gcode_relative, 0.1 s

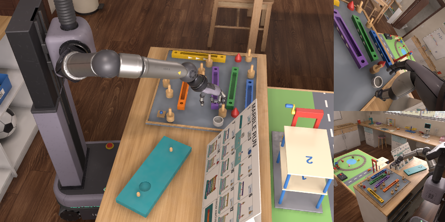R 584 -229 930, 0 0 -100, 99 11 0, 54, tips 13 6 105, 20 73 105, 5 72 105, -9 34 55. Base. Camera 422 -1283 1961, -1 70 -71, 100 -3 -3

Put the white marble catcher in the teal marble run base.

G91 G1 X3.9 Y-2.4 Z-6.3 A0.0 B0.2 C-2.6 S54.4
